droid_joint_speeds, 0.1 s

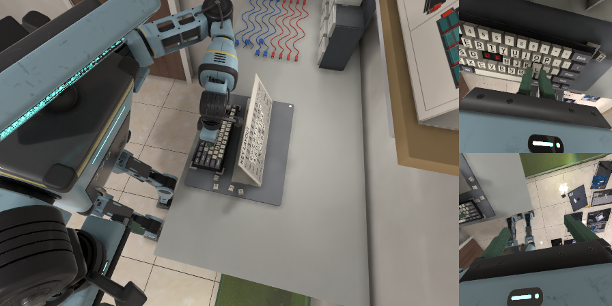R joints 19 136 36 120 141 -85 46, 344 -262 335, 0 0 -100, 0 -100 0, 110. L joints 123 45 -106 129 94 -79 83, 351 171 50, -13 0 -99, 0 -100 0, 15. Torso joints 414. Base. Camera 530 -233 770, -12 46 -88, 97 24 -1

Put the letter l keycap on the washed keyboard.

[0.00, 0.00, 0.00, 0.00, 0.00, 0.00, 0.00, 0.00, -0.01, -0.01, -0.01, -0.01, -0.01, 0.00, 0.00, 0.73, 0.000, 0.000, 0.000, 0.00]
